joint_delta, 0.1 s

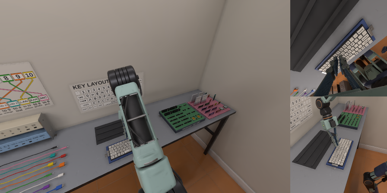R joints 9 49 -11 89 16 69 16, 462 -94 65, -36 23 -90, -67 -74 8, 7. Torso joints 361. Camera -7 84 716, 68 -47 -56, -57 -82 0

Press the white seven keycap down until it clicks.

R539547543431482570384501
